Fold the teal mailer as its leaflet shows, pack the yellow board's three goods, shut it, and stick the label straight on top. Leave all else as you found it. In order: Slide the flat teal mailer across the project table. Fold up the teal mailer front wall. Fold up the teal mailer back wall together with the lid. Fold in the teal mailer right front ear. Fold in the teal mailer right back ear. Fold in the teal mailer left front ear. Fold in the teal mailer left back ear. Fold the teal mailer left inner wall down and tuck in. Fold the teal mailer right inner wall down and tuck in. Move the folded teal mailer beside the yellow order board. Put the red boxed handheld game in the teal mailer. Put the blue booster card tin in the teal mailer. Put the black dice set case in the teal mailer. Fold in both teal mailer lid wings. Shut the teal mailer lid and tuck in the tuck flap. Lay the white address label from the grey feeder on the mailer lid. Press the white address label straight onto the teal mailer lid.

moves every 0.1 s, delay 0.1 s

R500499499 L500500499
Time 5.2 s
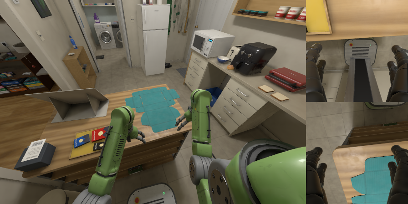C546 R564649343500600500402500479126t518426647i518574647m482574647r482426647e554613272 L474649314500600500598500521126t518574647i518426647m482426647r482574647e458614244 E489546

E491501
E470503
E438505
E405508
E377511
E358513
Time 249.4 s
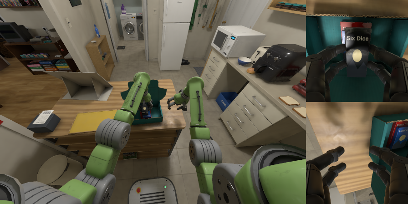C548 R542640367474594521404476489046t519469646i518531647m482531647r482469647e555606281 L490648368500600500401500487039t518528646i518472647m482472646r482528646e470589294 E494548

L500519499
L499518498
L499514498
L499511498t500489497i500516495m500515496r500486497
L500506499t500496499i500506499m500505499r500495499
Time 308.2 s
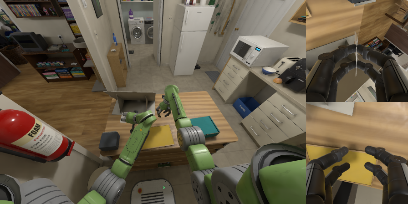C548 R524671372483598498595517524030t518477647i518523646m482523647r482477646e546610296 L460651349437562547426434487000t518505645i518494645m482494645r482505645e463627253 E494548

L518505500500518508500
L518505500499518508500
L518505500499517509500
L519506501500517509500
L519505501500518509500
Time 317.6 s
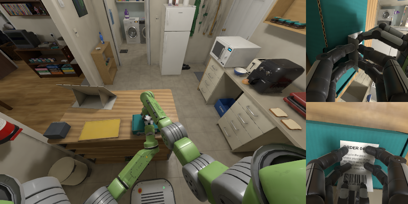C548 R495683371499600502597500525030t518477647i518523646m482521646r482480646e529610301 L497678356489546588495411545004t518507646i518486648m482488647r482507646e457635241 E494548

Rr500490503 L501497497t500506500i500500498m500498499r500507500
L501498494t500507501i500500498m500495500r500509500
Rm500505502r500489503 L500501490t500506501m500496500r500507500
Rm500506503r500488504 L500501490r500503500
L500500490501500500500t500502500
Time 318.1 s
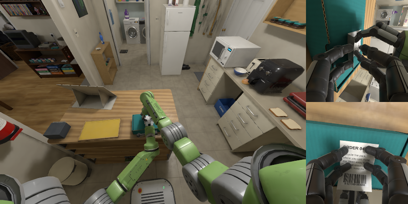C548 R495683371499600503597500526030t518477646i518523646m482521646r482480646e528611301 L497677352489545589495411545014t518515647i518485646m482485646r482516646e455635239 E494548

Ri500501502r500487504 L501500490
Rt500501501m500507503r500486504 L501500490
L501500490
Rm500508503r500485503 L501500490
Rr500485503
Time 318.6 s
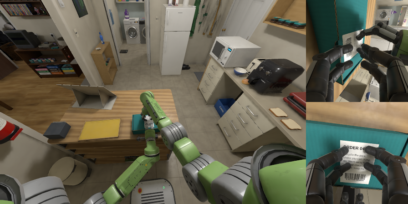C548 R495683371499600503597500526030t518477647i518523646m482521646r482479646e529611301 L498676346490544589495410544015t518516646i518485646m482485646r482516646e452635236 E494548

Rm500508503r500485503
R503521493
Rt500500499m500509503r500486503 L500501501
R502520493r500486503 L496500500
R502514493m500510503r500486503 L480495496
R502508492r500486503 L462490492498500500500
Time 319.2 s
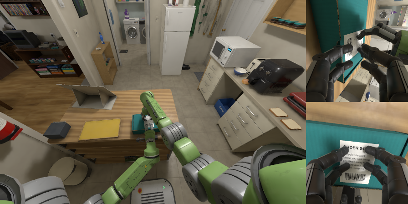C548 R495682371499600502597500526029t518477646i518522646m482521647r482476647e528610301 L495675345489544589495410544015t518516646i518485646m482485646r482516646e450634233 E494548

R502507488m500510503 L453487492496500500500
R502507485m500509502 L451485495496500500500
R503508483i500502501m500507501r500494501 L452484498496499500500e500490473
R504508483m500504500r500497500 L452485502495499500500e509498478
R505508484i500501500m500502500r500501500e503506493 L452485506494499500500e516504487
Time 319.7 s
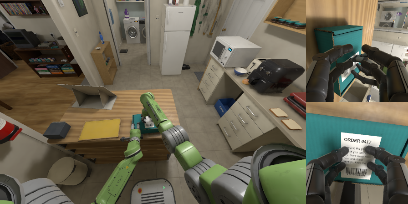C548 R496682365500600502597500526030t518477646i518523648m482529648r482467649e531612296 L470668343490552585494414551015t518516646i518485646m482485646r482516646e448629218 E494548

R504508486m500499500r500503500e504506490 L452485508493500500500e520505496
R503507486i500501500m500498500r500505500 L452484510493500500500e521503506
R503507485m500497500r500506499 L456486509493500500500e518500513
R503507485i500501500m500497500r500506499 L472490505e510499512
R503506484m500497500r500506499 L490496501498500500500e503501505
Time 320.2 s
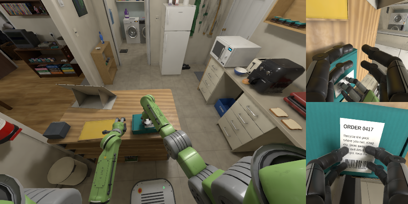C548 R497683360500600501597500526029t518477646i518523647m482527647r482473647e532614290 L447661346491561579493421561015t518516646i518485646m482485646r482516646e457630220 E494548

R503506484m500497500r500505499
R503506485m500497500
R502509490
R502512494
R501513496m500499500r500499500
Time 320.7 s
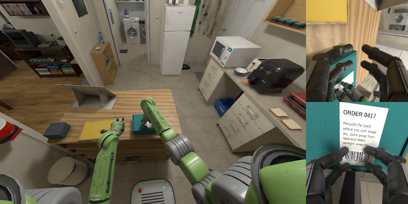C548 R497683356500600502597499526029t518477646i518522646m482523646r482477646e533615287 L447661346491561578493421561015t518516646i518485646m482485646r482516646e457630221 E494548

Ri500502501
hold
Rt500499501
Rt500502499i500496499m500495499r500504499
Rt500507498i500489497m500488497r500512497
Rt500512496i500482494m500481494r500518494
Rt500512497i500483495m500483495r500516495
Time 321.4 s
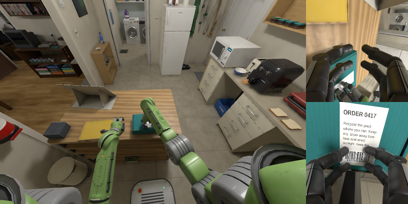C548 R496684356499600502597500526021t518480645i518517644m482517644r482484644e533615287 L447661347491561578493421561015t518516646i518485646m482485646r482516646e457630221 E494548

Rt500507499i500493498m500493498r500506498 L501501501
Rt500490504i500515505m500515505r500484505 L502501502
Rt500486506
Rt500484506m500515504
Rt500485505i500512504m500513504r500489503
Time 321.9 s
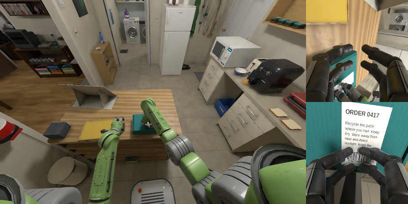C548 R497684356499600502597501526015t518484644i518515644m482515644r482484644e534615287 L447662347491561578493421561015t518516646i518485646m482485646r482516646e457631222 E494548

Rt500485505i500511504m500512504r500490503
R501501496t500485505i500511504m500511504r500491503
R501484496t500486504i500511503m500511503r500492502e500496500
R510473500498500501500t500485501i500514501m500513501r500494500 L499499499t500506500i500493500m500493500r500506500
R527470505499500505500t500493498i500511499m500509499r500493499 L498497495t500512500i500488500m500488500r500512500
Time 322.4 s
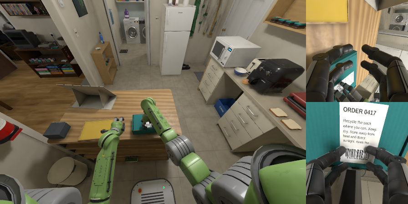C548 R497679355499600501597501526044t519467649i518528648m482528648r482472648e535614286 L447662347491562578493421561016t518516646i518484646m482484646r482516646e457630221 E494548

R541476506498500508500t500494497i500511499m500510499r500489499 L497495491t500516500i500483500m500483500r500516500
R546480507498500510500t500494498i500510499m500509499r500488500 L497495489t500516500i500483500m500483500r500517500
R546484508499500510500t500496499r500491500 L496496490e502501494
R547489509499500509500i500504500 L495496492
R546493510499500509500i500501500 L495497493
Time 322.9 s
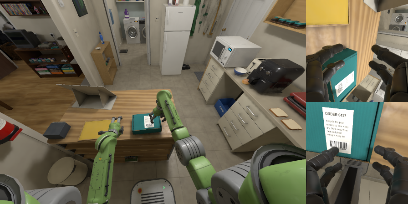C548 R518668359483599499595517525069t519458647i518542647m482542647r482459647e546612285 L444659343491561578493421561057t518537646i518464646m482464646r482536646e458630217 E494548

R546494510499500509500 L494497492
R547495509499500508500 L495497492499500500500
R548496508499500508500 L495496491497500500500
R537496506499500507500 L496496493497500500500
R519498503
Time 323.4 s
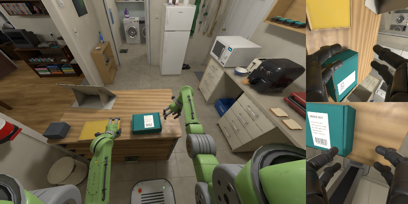C548 R542665364467594497591533525069t519458646i518543647m482542647r482458647e558609290 L442658339491564577493423563059t518538646i518462646m482463646r482537646e459628215 E494548

hold
L499500498
L499500498
hold
hold
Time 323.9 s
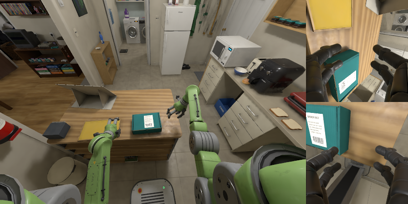C548 R544665365466594496591534525069t519458646i518543647m482542647r482458647e558608291 L442657338491564576493423564059t518538646i518462646m482463646r482537646e460628215 E494548

L500499498
hold
hold
R499499499
hold
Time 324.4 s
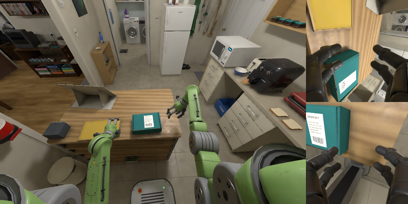C548 R544665365466594496591534525069t519458646i518543647m482542647r482458647e558608291 L441657338491564576493423564059t518538646i518462646m482463646r482537646e459628215 E494548

hold
L500500498
hold
hold
hold
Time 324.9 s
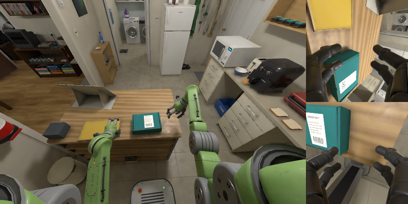C548 R544665365466594496591534525069t519458646i518543647m482542647r482458647e558608291 L441657338491564576493423564059t518538646i518462646m482463646r482537646e459628214 E494548

hold
hold
hold
hold
hold
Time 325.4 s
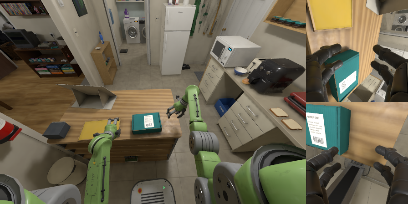C548 R544665365466594496591534525069t519458646i518543647m482542647r482458647e558608291 L441657338491564576493423564059t518538646i518462646m482463646r482537646e459628214 E494548

hold
hold
hold
hold
hold
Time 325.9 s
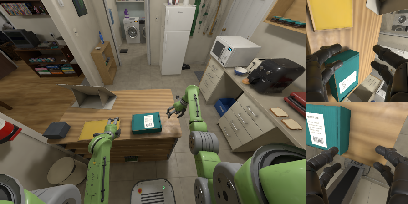C548 R544665365466594496591534525069t519458646i518543647m482542647r482458647e558608291 L441657338491564576493423564059t518538646i518462646m482463646r482537646e459628214 E494548

done
